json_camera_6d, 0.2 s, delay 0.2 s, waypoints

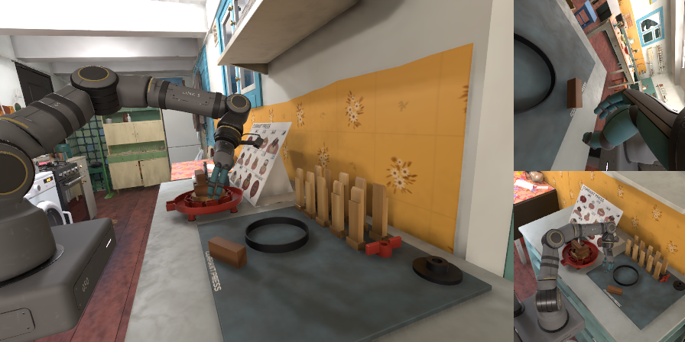R -91 47 560, -27 94 19, -1 20 -98, 36, tips 12 15 104, 18 64 105, 4 63 105. Base. Camera 282, -8 -98 -20
{"arm": {"position": [-0.091, 0.047, 0.560], "rotation": [0.962, 0.271, 0.045, -0.010, 0.199, -0.980], "gripper": 0.036, "thumb": [0.012, 0.015, 0.104], "index": [0.018, 0.064, 0.105], "middle": [0.004, 0.063, 0.105]}, "base": [0.000, 0.000, 0.000]}

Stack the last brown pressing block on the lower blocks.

{"arm": {"position": [-0.065, 0.074, 0.505], "rotation": [0.910, 0.335, -0.245, -0.326, 0.212, -0.921], "gripper": 0.036, "thumb": [0.013, 0.015, 0.104], "index": [0.018, 0.064, 0.105], "middle": [0.004, 0.064, 0.105]}, "base": [0.001, 0.000, 0.000]}
